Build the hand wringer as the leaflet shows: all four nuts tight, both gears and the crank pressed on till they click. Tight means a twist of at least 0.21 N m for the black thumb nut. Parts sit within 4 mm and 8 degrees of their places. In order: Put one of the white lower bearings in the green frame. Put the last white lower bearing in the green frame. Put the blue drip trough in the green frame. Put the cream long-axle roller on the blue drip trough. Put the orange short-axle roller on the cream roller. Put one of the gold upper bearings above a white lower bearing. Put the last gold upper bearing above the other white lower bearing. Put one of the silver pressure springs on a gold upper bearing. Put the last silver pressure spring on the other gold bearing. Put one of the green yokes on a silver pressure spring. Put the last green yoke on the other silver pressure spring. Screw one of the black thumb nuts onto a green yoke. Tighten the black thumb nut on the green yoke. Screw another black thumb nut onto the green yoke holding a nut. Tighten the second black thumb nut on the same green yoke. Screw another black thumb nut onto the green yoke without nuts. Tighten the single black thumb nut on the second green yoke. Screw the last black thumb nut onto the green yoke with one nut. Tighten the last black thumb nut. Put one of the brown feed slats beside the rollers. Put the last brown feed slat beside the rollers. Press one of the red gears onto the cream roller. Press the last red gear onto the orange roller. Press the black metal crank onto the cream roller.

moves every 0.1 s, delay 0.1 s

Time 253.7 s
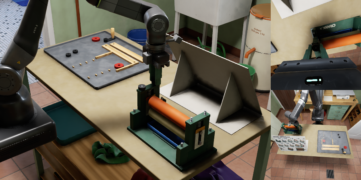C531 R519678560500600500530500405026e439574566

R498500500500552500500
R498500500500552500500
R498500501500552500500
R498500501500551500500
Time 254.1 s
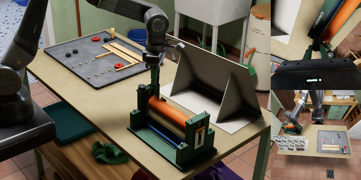C531 R519678560500600500454500411026e439574566

R498500501500551500500
R498500501500552500500
R498500501500552500500
R498500501500552500500
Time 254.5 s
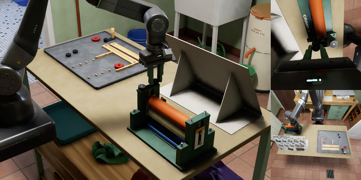C531 R519678560500600500405500469026e439574566

R498500501500551500500
R498500501500551500500
R498500501500552500500
R498500501500552500500
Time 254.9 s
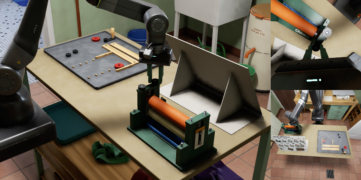C531 R519678560500600500411500545026e439574566

R498500501500552500500
R498500501500548500500
R498500501500530500500
hold
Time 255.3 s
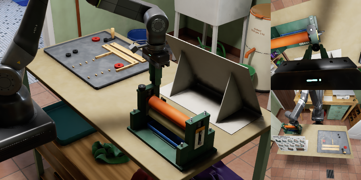C531 R519678560500600500462500593026e439574566

hold
hold
R498500501500500500510
R498500501500500500508
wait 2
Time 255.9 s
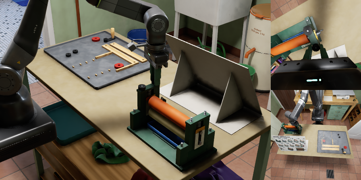C531 R519678560500600500466500594026e439574566

hold
R499499500
R499498500500488500500
R499499500500467500500
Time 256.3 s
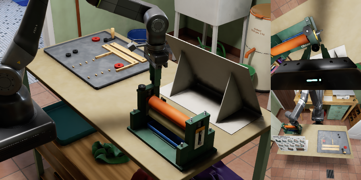C531 R519678560500600500460500592034e439574566

R499499500500453500500
R499499500500449500500
R498499500501449500500
R498499500501448500500
